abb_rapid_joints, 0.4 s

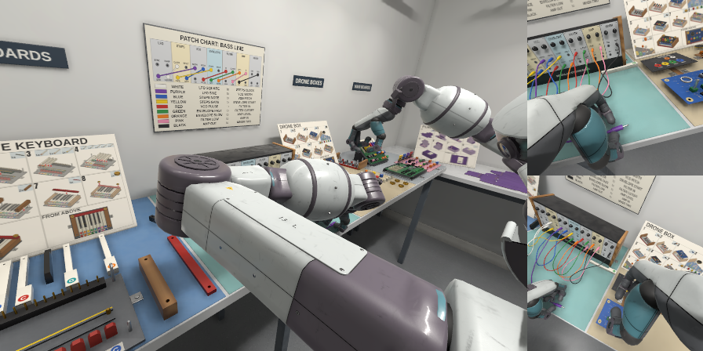R joints 148 79 -86 112 98 -86 35, 626 -403 234, -21 17 -96, 98 7 -21, 8, tips 24 38 133, 26 78 135, 9 54 93. L joints 130 14 -98 121 49 -83 127, 596 -219 -1, 1 -34 -94, -99 -12 3, 8, tips 24 -38 133, 26 -78 135, 9 -54 93. Torso joints 286. Base. Camera 226 441 450, 70 -62 -36, -64 -76 7
T_ROB_R: MoveAbsJ [148.1,79.3,-85.6,111.7,98.5,-86.3,35.0], vmax, fine, tool0;
T_ROB_R: g_MoveTo 7.8;
T_ROB_R: Set_thumb [24.0,38.0,132.9];
T_ROB_R: Set_index [26.1,78.3,135.3];
T_ROB_R: Set_middle [8.7,54.0,92.6];
T_ROB_L: MoveAbsJ [129.9,13.7,-98.4,121.1,49.4,-82.8,126.8], vmax, fine, tool0;
T_ROB_L: g_MoveTo 7.7;
T_ROB_L: Set_thumb [23.7,-38.0,133.0];
T_ROB_L: Set_index [26.2,-78.0,135.1];
T_ROB_L: Set_middle [8.7,-54.2,92.7];
Set_torso [286.1];
Set_base [0.0,0.0,0.0];

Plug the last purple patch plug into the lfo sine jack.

T_ROB_R: g_MoveTo 8.3;
T_ROB_R: Set_thumb [24.1,37.9,132.9];
T_ROB_R: Set_index [26.0,79.0,135.4];
T_ROB_R: Set_middle [8.0,54.0,92.8];
T_ROB_L: MoveAbsJ [129.7,13.6,-98.5,121.0,49.3,-82.7,126.8], vmax, fine, tool0;
T_ROB_L: g_MoveTo 0.9;
T_ROB_L: Set_thumb [23.8,-42.1,132.9];
T_ROB_L: Set_index [26.2,-73.1,135.0];
T_ROB_L: Set_middle [8.7,-54.3,92.9];
